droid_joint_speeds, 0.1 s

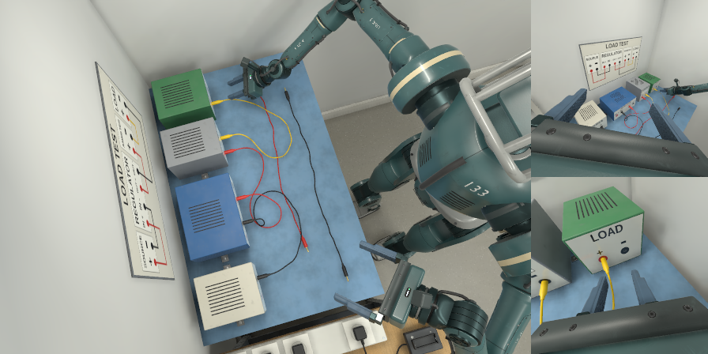R joints -10 80 -31 86 -18 -21 -67, 437 -615 76, 75 -33 -57, -38 -92 3, 42. L joints 49 40 -14 134 -107 74 4, 425 100 495, 58 -75 -30, -81 -56 -18, 110. Torso joints 484. Base. Camera 560 69 1291, -7 -27 -96, -90 43 -5

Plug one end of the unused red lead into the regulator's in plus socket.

[-0.17, 0.04, -0.02, 0.30, 0.31, -0.84, 0.23, 0.62, 0.00, 0.00, 0.00, 0.00, 0.00, 0.00, 0.00, 0.00, 0.000, 0.000, 0.000, 0.00]
